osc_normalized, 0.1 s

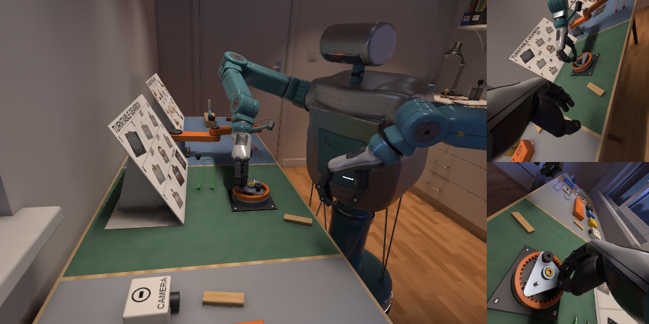R 552 -49 68, 0 -1 -100, 68 74 -1, 16, tips 14 32 124, 24 62 126, 7 63 125. L 502 250 133, 0 0 -100, -50 87 0, 29, tips 15 -25 124, 24 -69 125, 6 -68 125. Base. Camera 996 563 440, -54 -75 -38, -82 57 5

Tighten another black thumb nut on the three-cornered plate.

[0.004, 0.001, 0.000, -0.002, 0.001, -0.289, 0.98, 0.011, -0.003, -0.003, 0.000, 0.000, 0.000, 0.000, 0.000, 0.000, 0.000, 0.000, 0.000, 0.000, 0.000, 0.000, 0.40, 0.000, 0.000, 0.000, 0.000, 0.000, 0.000, 0.000, 0.000, 0.000, 0.000, 0.000, 0.000]
